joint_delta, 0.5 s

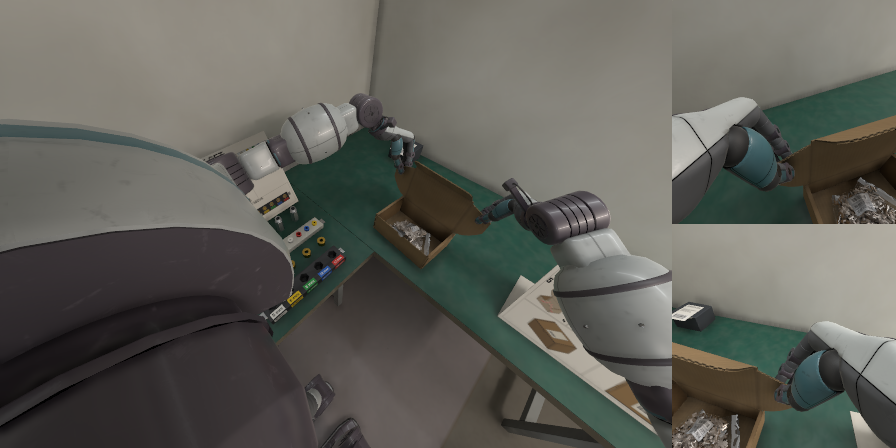R joints 63 26 -59 105 32 -72 75, 711 80 1001, 1 42 -91, 100 -4 -1, 0, tips 21 48 154, 30 68 155, 6 68 155. L joints 40 54 -20 95 71 -62 20, 722 384 996, -4 -42 -91, -100 5 2, 2, tips 22 -45 154, 30 -66 155, 6 -67 155. Torso joints 543. Base. Camera 111 56 1514, 40 46 -80, 75 -66 0

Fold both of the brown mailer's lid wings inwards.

R495482504510476423588499t504537482i499478489m500489493 L491510495539427474645499t504465484i498526488m501511493 B500500500
